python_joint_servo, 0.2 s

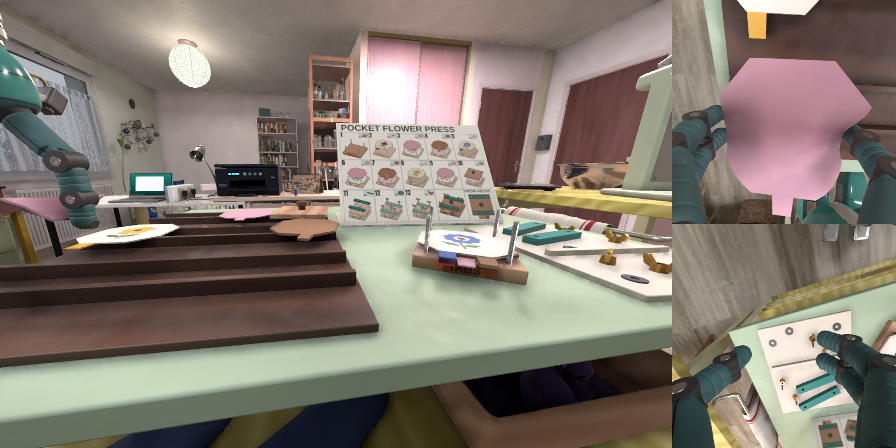R joints 133 112 -83 111 111 -104 -60, 403 -420 996, 0 0 -100, -1 100 0, 60, tips 0 -39 145, 12 38 146, -12 38 146. L joints 138 112 -102 135 -76 85 -28, 361 335 886, 0 0 -100, 21 -98 0, 106, tips 0 62 146, 12 -61 147, -12 -60 147. Torso joints 352. Base. Camera 184 9 925, 97 9 -23, 9 -100 0
right.servo_j([2.328, 1.949, -1.440, 1.936, 1.940, -1.822, -1.056])
right.gripper.move(0.060)
right.move_thumb(0.000, -0.039, 0.145)
right.move_index(0.012, 0.038, 0.146)
right.move_middle(-0.012, 0.038, 0.146)
left.servo_j([2.409, 1.949, -1.780, 2.359, -1.325, 1.482, -0.489])
left.gripper.move(0.106)
left.move_thumb(0.000, 0.062, 0.146)
left.move_index(0.012, -0.061, 0.147)
left.move_middle(-0.012, -0.060, 0.147)
torso.move(0.352)
base.move(0.000, 0.000, 0.000)

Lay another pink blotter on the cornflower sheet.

right.servo_j([2.327, 1.948, -1.441, 1.933, 1.940, -1.821, -1.058])
left.servo_j([2.490, 1.813, -1.788, 2.337, -1.259, 1.487, -0.418])
left.gripper.move(0.105)
left.move_index(0.012, -0.062, 0.147)
left.move_middle(-0.012, -0.059, 0.147)
